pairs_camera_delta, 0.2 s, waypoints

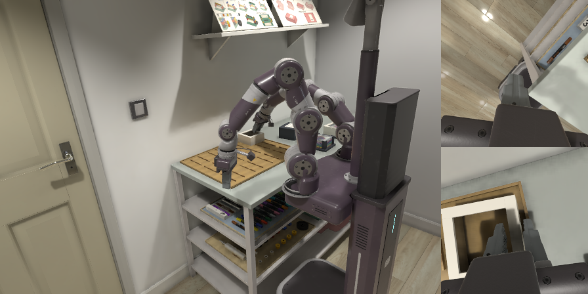R 226 -109 1786, -26 65 72, 79 -28 54, 27. L 23 145 1084, -1 92 40, 36 -37 86, 0. Base. Camera 1445, -8 -93 -37

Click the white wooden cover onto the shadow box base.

R: position x=+0 y=+0 z=+0 rotation rx=-0.3 ry=-0.6 rz=+0.2 grip=-16 | base forward=+0 left=+0 turn_left=+0.0
